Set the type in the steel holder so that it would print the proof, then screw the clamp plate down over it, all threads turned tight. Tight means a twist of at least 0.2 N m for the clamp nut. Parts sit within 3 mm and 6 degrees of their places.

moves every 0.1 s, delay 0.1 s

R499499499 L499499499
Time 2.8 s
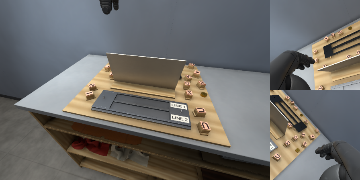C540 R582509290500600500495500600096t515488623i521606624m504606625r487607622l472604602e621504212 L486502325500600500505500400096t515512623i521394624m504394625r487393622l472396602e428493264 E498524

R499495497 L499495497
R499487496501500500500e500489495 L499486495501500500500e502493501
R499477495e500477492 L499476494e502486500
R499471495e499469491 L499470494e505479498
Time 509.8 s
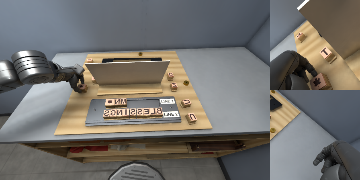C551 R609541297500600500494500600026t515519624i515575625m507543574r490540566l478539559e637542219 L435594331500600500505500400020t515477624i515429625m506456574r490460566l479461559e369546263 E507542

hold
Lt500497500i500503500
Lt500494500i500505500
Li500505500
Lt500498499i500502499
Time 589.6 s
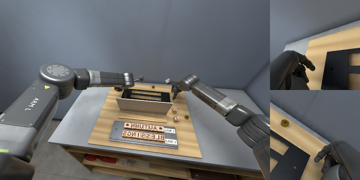C543 R565635384494600501514500599039t515510624i515584625m506543574r490540566l478539560e599583289 L477636388494600501547504412046t515495625i515412625m506456574r490460566l479461560e435556319 E507542

hold
hold
R500508498 L500507498
R499516498 L500516498
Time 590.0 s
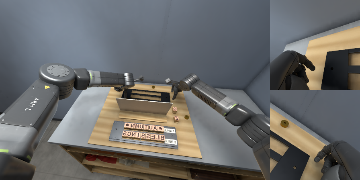C543 R565636385494600501514500599039t515510624i515584625m506543574r490540566l478539560e599583289 L477637388494600501547504412046t515495625i515412625m506456574r490460566l479461560e435557319 E507542

R499520499 L500520499
R499517499 L500517500
R498512499 L500512499
R498509498 L500508498
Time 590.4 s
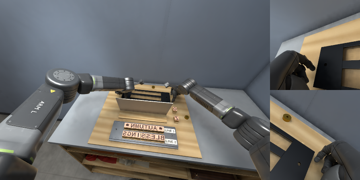C543 R565643384494600500514500599039t515510624i515584625m506543574r490540566l478539560e598586288 L477644388493600501547504412046t515495625i515412625m506456574r490460566l479461560e436561319 E507542

R498504499 L501504498
R498501499 L501501499
R496499500 L503501499
R495499500 L505501498
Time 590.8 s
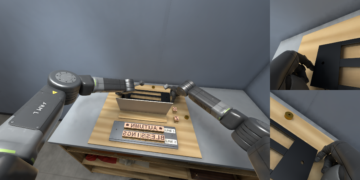C543 R564645385494600501514500599039t514510624i515584625m506543574r490540566l478539560e597587288 L478646388494600501547504412045t514494625i515412625m506456574r490460566l479461560e437563319 E507542

R493499500 L506501498
R492499500 L507501497t503501500
R492499501500500501500t502499500 L508501497i501502500
R492498501 L508500497
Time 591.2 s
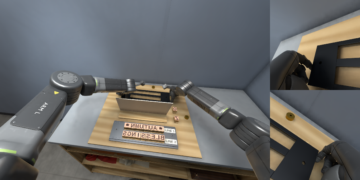C543 R562645385494600500515501599039t512510624i514584625m506543574r490540566l478539560e596588289 L479646388493600501547504412047t513494624i513407625m506456574r490460566l479461560e439563319 E507542

R492498500t504499501 Lt504501500i503506501
R492496499 L506498497i504509501
R493494499t506500501i503500500 L506496497t504501500i505510502
R493492499 L506494498i505511502
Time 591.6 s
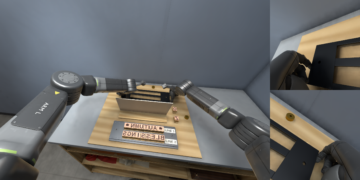C543 R562645385494600500515501599040t512509625i513584625m506543574r490540566l478539560e595587289 L479646387493600501548504412049t516495624i512406624m506456574r490460566l479461560e439563319 E507542

R493490500t507499500 L506491498t500501500i506512502e504493501
R492488499t507499500i503500501 L506489497t498500500i505513501
R492489499t508499500i504500501 L507489497i505514501
R492491499501499501500 L506492497i505515501
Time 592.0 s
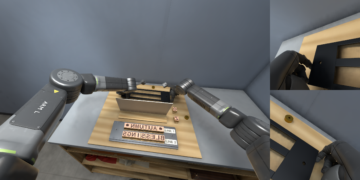C543 R562642385494600500515501599039t512510624i514585626m506543574r490540566l478539560e596586289 L479643387493600501548504413048t516495624i513408625m506456574r490460566l479461560e439561319 E507542

Rt509499500 L507494498
R491495500t504502500i501497500 L507496498i506515501
Rt503507500i501493500m500500498r500500498l501501498
Rt503511499i501489499m500500497r500500497 Li506515500
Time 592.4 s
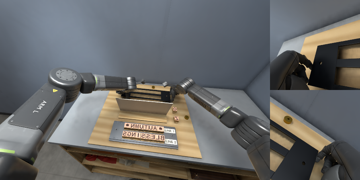C543 R563641385494600500516501599039t512510624i514584625m506543574r490540566l478539560e596586289 L479642387493600501549504413047t515495624i515409625m506456574r490460566l479461560e439560319 E507542

Rt504508500i502491500m500500497r500500497l501501497 Li505515500
R491495499t505503500i503496500m500500497r500500497 L507495497
R491491499t504499500i502499500m500500497r500500497l500500498 L508492497i504514500
R491487500t505498500i502499500r500501498l500500498 L508488498
